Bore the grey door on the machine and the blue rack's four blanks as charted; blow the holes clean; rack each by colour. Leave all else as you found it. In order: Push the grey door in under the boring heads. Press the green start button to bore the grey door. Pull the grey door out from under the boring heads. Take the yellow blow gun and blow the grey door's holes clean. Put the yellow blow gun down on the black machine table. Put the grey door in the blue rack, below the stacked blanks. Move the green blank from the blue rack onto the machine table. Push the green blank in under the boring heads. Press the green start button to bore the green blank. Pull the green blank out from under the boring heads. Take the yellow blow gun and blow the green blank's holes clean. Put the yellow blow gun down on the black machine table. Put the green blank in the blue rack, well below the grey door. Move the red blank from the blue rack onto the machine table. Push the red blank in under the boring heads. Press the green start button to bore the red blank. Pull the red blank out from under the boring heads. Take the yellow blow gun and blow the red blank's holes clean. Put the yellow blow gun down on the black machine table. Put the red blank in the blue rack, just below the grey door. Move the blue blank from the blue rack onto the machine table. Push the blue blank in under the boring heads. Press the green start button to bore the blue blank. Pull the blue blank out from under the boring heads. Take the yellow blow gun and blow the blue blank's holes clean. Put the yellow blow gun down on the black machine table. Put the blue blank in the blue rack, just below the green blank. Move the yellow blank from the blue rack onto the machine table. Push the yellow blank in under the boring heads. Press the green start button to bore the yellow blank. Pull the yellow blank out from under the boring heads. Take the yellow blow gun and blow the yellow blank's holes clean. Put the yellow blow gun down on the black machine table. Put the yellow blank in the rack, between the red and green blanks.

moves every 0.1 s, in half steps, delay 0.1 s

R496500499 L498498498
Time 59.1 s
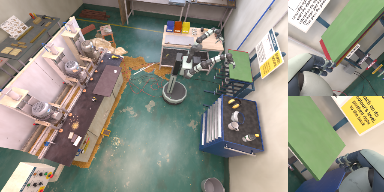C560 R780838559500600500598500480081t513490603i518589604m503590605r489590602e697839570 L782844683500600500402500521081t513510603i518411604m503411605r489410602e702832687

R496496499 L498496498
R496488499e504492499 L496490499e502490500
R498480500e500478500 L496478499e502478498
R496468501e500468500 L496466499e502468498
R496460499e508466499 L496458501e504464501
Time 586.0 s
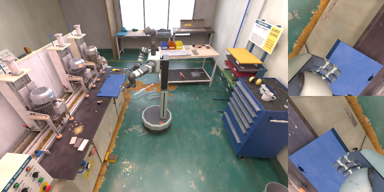C538 R412772769400492504492600501062t512502604i518577605m504576606r490577602e481705813 L398772649403492521508400500037t513485604i518436605m504435605r490435602e450700595

hold
hold
hold
hold
hold
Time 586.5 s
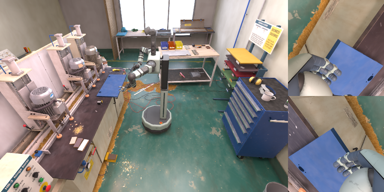C538 R413772769400492504492600501062t512502604i518577605m504576606r490577602e481705813 L398772649403492521509400499037t513485604i518436605m504435605r490435602e450700595

R504508488t500502500i500498500m500499500r499499500 L507508514
R503518472500498500500t500505500i500495500m500496500r499496500 L509518530500502500500
R500534452500496500500t500509500i500492500m500492500r500492500 L512530552500504500500
R500550436500496500500t500506500i500494500m500490500r500490500 L515542572500506500500
R499558424500496500500t500505500i500494500m500495499r500495500 L517552583500506500500
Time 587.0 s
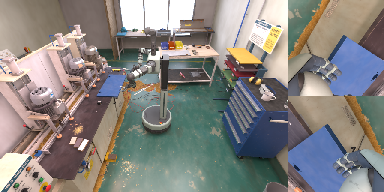C538 R413776763400492502492600501053t512506604i518572605m504573606r489573602e475709809 L399776656403492522508400499037t513485604i518436605m504435605r490435602e446705600

R501560420500494500500t500504500i500495500m500496499r500495500 L519554589500506500500
R503560420500494498500i500498500 L521554589500506498500
R503558422500494498500t501518497i500491499m500494499r500498500 L519552587500506498500
R495552430500496500500t500501500i500499500m500499500 L511548576
R486544444502496500500t501508499i500494500m500497500 L500540562500504500500
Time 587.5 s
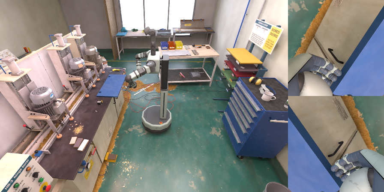C538 R412793741400493497493600500036t513516604i518564605m504564605r490565602e463725790 L403791680404493528507400499037t513485604i518436605m504435605r490435602e439721621

R471526469t500493501i500503501m500502501 L480526541
R458512490 L461512523
R448504502i500503500 L448504512
R444502508 L444502506
R444498508 L444500506
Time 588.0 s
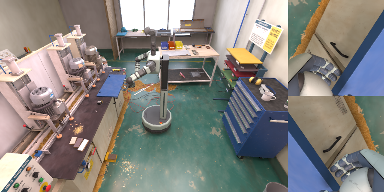C538 R402800734400493496493600501037t513515604i518564606m504565605r489565602e463732785 L396797691405493529507400499037t513485604i518436605m504435605r490435602e441729625

R448498506 L448498506
R456498506 L456498506
R466498505500498504500 L466500503500500502500
R476500503500500508500 L476500503500500508500
R484500503500500510500 L482500503500500512500
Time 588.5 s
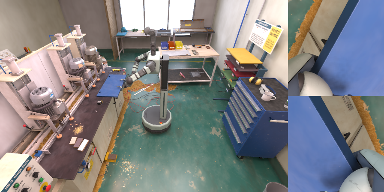C538 R389800736400492495492600501038t513514604i518564605m504565605r489565602e462733784 L382798692405492529508400499037t513485604i518436605m504435605r490435602e441731626

R490502500500500510500 L488500502502500510500
R492504500502500508500 L492500502502502508500
Rt500501500 L494500500
R498504502500500504500
hold
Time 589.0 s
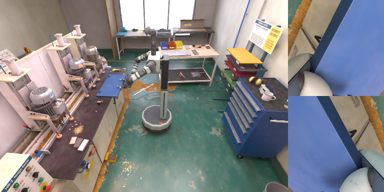C538 R386799736401486495486599502039t513513604i518564605m504565605r489565602e461734781 L380797693406485530516401498038t513486604i518436605m504435605r490435602e441732630

Rt500502501
Rt500501500i500498500m500498500r500498500 Li500502500m500502500r500502500
Ri500495500m500495500r500495500 Li500505500m500505500r500505500
Rt500501500r500495500 Li500505500
Ri500495500m500495500r500495500 Li500505500m500505500r500505500
Ri500495500m500495500r500495500 Li500505500m500505500r500505500
Rt500501500i500495500m500495500r500495500 Li500505500m500505500r500505500
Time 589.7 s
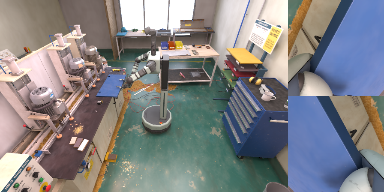C538 R386799736401486496486599502035t512512604i517560605m504560605r489561602e461734781 L380797693406485530515401498033t513486604i518440605m504440605r490439602e441732630

Ri500495500m500495500r500495500 Li500501500m500505500r500505500
Rt501509499i500496499m500498499r500495500 Lt500491499i500505499m500502499r500505500
Rt502527494i500487496m500494497r500496499 Lt502474493i499514495m500506497
Rt504541485i499478491m500489495r501493498 Lt504461484i499523491m500511495r500506498
Rt504536483i499475488m500486494r501491497 Lt504465483i499526488m500513494r501509497
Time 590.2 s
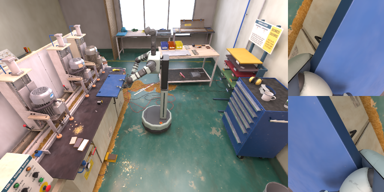C538 R386799736401487495486599503023t513520603i518555605m504556605r489555603e461734781 L380798693406485530515401498020t513478603i518445605m503445605r490446603e441732630

R498500500498498508500t503526487r501491497 L498496500500500506500t504470485i499527488m501515494r501509497
R498498500498498512500 L498492500502500508500
R498488500501500516500 L498482500502500512500i499527487
R500472500501500516500 L498468500505500514500t504470484
R502448498499498516500 L500444498
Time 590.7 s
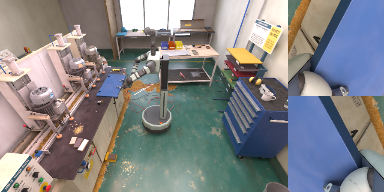C538 R385800736401485495485599504012t513529602i518554605m503554604r490553602e461734781 L379798693406483530517401499012t513471602i518446605m504446605r490447602e441732630

R504424496 L504424494504498510500
R508410492 L508414490
R508412490 L508412490
R504432492 L506428492
R502456496 L502452494504498506500t503472484m500516493r500510496
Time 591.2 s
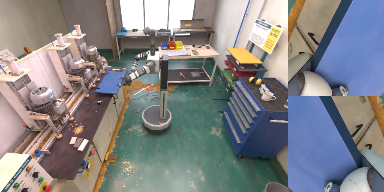C538 R386785735402481495481598504013t514530601i518555605m503555605r490554602e460725786 L380783691406481529520402499012t513470602i517445605m504445605r490446602e438722623

R502476498t502524488r501490496 L500474498
hold
hold
hold
R504492500
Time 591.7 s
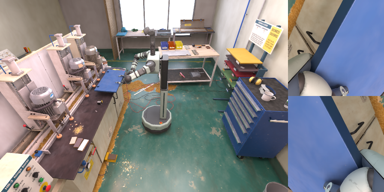C538 R386778734402481494481598504012t514530601i518555605m503555605r490554602e460723788 L380776690406481529520402499012t513470602i517445605m505445605r489446602e439720620

R504492500498498508500t501523489m501486494 B498496505
Lt503473485 B494489515
B489482525
B484474535
B481467544
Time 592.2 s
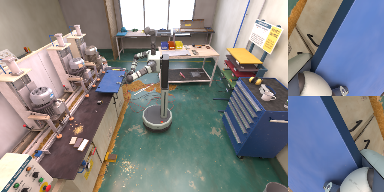C538 R388778730402481489481598503013t513530602i518555605m504555605r490554602e459723789 L384776687405481523520402500012t513470602i517445605m505445605r489446602e445720620

B478460553
L504492502502500506500 B475455560
B473450566
B472446572
L502492504 B470444576
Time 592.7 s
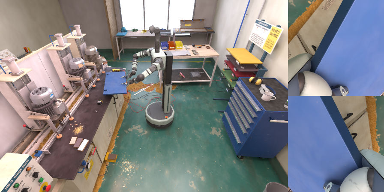C538 R399778722407481468480598498013t513530602i518555605m504555605r490554602e455723794 L405776678402480502520402504012t513470602i517445605m505445605r489446602e476720626

Rt501522490i499474488r500490496 B469442578
B469440579
Lt503473486i499529486m499517492r502511496 B469440579
B469441578
B471445573
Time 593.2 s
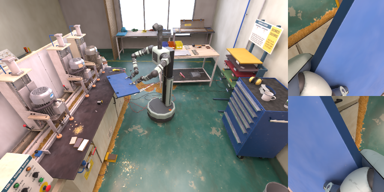C538 R415778713421481442482598492013t513530602i517555605m504555605r489554602e447723799 L434776674406480473517402510012t513470602i518445605m503446605r490446602e517720645

B472448569
B474452565
B477457559
B480463550
Rt500521490r501490496 B483470540
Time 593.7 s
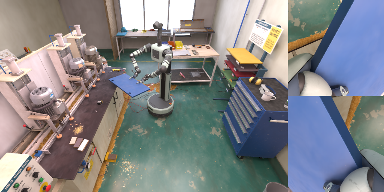C538 R430778711438481424484598488013t513530602i517555605m504555605r489554602e440723801 L458775677415480450514402514012t513470602i518445605m502446605r490446602e547720670

Lt503474487m502516493 B486477532
B491485521
B495491512
B498498504
B499501504
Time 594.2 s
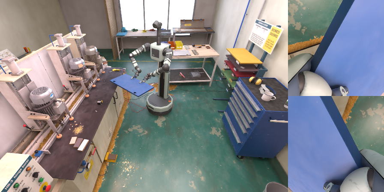C538 R435778711445481419485598487013t513530602i517555605m504555605r489554602e437723802 L466775679420480443513402515012t513470602i518445605m502446605r490446602e557720683

B499502509
B498501516
B497502521
B497502525
Rt499520491m500486493 B496503529
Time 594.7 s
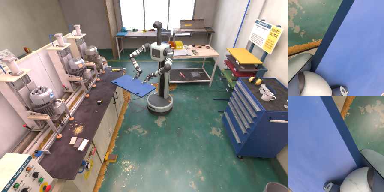C538 R441778704449481416486598486013t513530602i517555605m504555605r489554602e438723797 L473776675423481439512402516012t513470602i518445605m502446605r490446602e563720683

B495503535
B495504539
Lt502475487m502517492r500511495 B495504543
B494505548
B493505552
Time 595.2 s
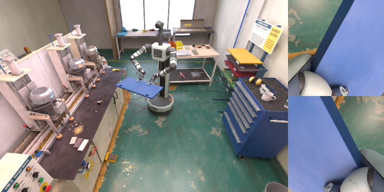C538 R459778689462481410488598484013t512530602i517555605m503555604r489554602e442723781 L496776665433481428510402517012t513471602i518446605m501446605r490447602e582720686

B492505556
B492505559
B491506563
B491507566
Rt501521491r501489495 B491507569
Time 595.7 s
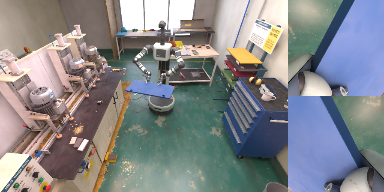C538 R492778673483481403492598482013t512530602i517555605m503555604r489554602e454723759 L533776657451481415505402519012t512471602i518446605m501446605r489447602e611720696

B490506573
B490507576
B489507578
L500490504 B489507580
B489507581
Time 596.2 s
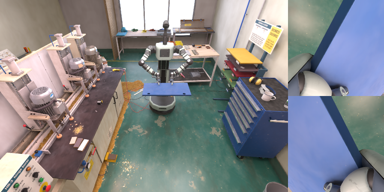C538 R532778663508481402497598481013t512530602i517555605m503555604r489554601e476723735 L576776658474481405500402520012t512471602i518446605m501446605r489447602e644720719

B489508584
B488508585
B488508586
B489508585
B489508585
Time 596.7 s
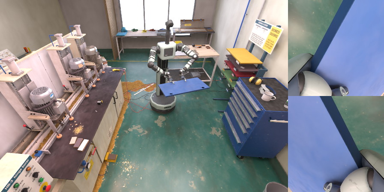C538 R589778667542481411504598481013t512530602i517555605m503555604r489554601e507723716 L632776677509481402493402519012t512471602i518446605m501446605r489447602e672720754

B488508586
B488507585
Lt502475488i499529485m503518491 B488507584
B489508584
B489508583
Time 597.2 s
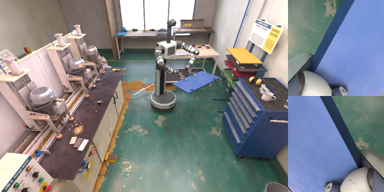C538 R637778687568481429510598483013t512530602i517555605m503555604r489554601e544723708 L674776711539481410488402516012t512471602i517446605m502446605r489447602e688720796

B489508582
B489507580
B490507576
Ri499474487r501490496 B490507573
B490506570
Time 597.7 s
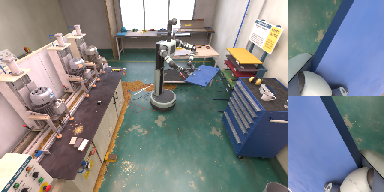C538 R674778720586481453515598487013t512530602i517555605m503555604r489554601e580723712 L702776754565481426484402511012t512471602i517446605m503446605r489447602e690720840

B491506568
B491506566
B492506561
B492506558
B493505554
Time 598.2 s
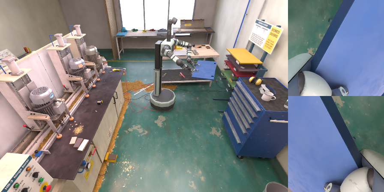C538 R696778754595481476517598491012t512530602i518555605m503555604r489554601e607723723 L714776794581480445481402507012t512471602i517446605m503446605r489447602e681720875

B493504551
B494504547
B494504542
B495504536
B496504532
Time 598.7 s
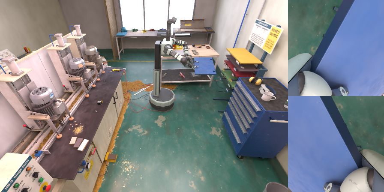C538 R706778781598481494519598494012t512530602i518555605m503555604r489554601e625723735 L717776824590481460480402504012t512471602i517446605m503446605r489447602e669720899

B497503529
B497502523
B497501518
B498501512
B499501507
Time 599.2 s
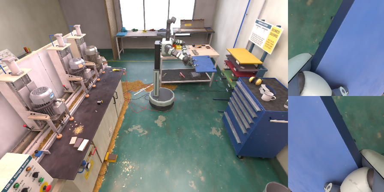C538 R709778795598481502519598495012t512530602i518555605m503555604r489554601e633723743 L716776838593481468480402502012t512471602i517446605m503446605r489447602e660720910

hold
hold
hold
hold
hold
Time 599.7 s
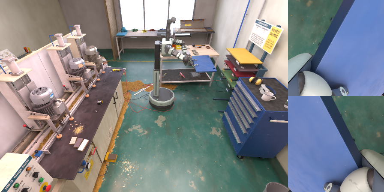C538 R709778797598481503519598496012t512530602i518555605m503555604r489554601e634723744 L716776840593481469480402502012t512471602i517446605m503446605r489447602e659720912

R494492500500500500500 L494492502500500500500t502474487m501517492r501510496
R494494500 L496494502
R496502500e502510504 L496502500e502510494
R498510500e506518508 L498510500e504518492
R498520500e506528508 L498520500e504526494
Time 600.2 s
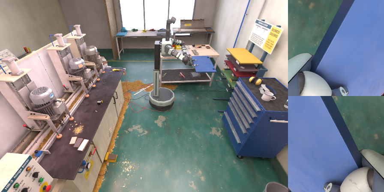C538 R709779797599484503516599495012t512529602i518555605m503555604r489553601e633724744 L716777840594483469483402500012t512471602i517446605m501446605r489447601e659721913

R498526500t502522490i499473486m502486494e506534506 L498526500e504534494
R498534500e504542506 L496532500e504540492
R498540500e504544510 L496538500e502544490
R498540500i500474487m500487495r501491496e506542512 L496540500e502542488
R496536500e506540510 L498536500e504540488
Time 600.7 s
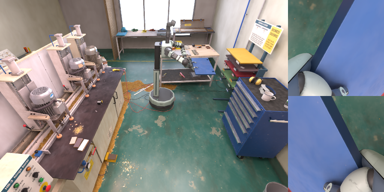C538 R709791797599484503516599495012t512529602i516555604m505555604r489553601e633734744 L716788840594483470483402500012t512471602i517446605m501446605r489447601e659731913

R498530500e506538508 L498530498e504538492
R498530500e506540508 L498530498e504538492
R498534500e504542508 L496532500e504540492
R498532500e504540508 L496530500e502538494
R498528500e506538508 L498528500e502538494
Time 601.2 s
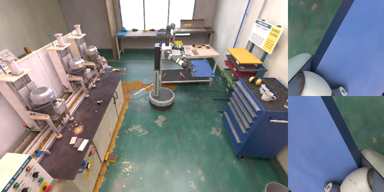C538 R709802797599484503516599495012t513529602i518555605m505555604r489553601e633745744 L716800840594483469483402500012t512471602i517446605m501446605r489447601e659742912

R498528500e506538506 L498528500e504536494
R498532500e506542508 L498532500t502474487m503518491e504540494
R498534500e504544508 L498534500e502542492
R498534500e504542510 L498534500e502540492
R498528500e506536508 L496526500e504534494
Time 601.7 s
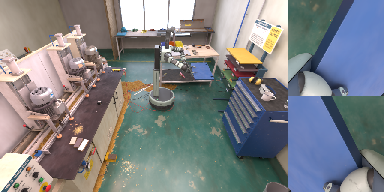C538 R709812797599484503516599495012t513529602i518555605m505555604r489553601e633756744 L716810840594483469483402500012t512471602i517446605m500446605r489447601e659753912

R498530500e506538508 L496528500e504536494
R498530500e506540508 L498530500e504538494
R498532500e504540508 L498532500e502540492
R500530500e504538508 L498528500e502536492
R498528500e506536508 L498528500e504534492
